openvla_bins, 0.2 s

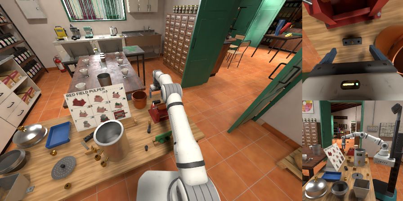R 52 -47 996, 1 75 66, -96 18 -20, 106. Base. Camera 719, 0 -75 -66

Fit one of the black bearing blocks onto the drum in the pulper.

128 129 129 128 128 128 245 128 128 128
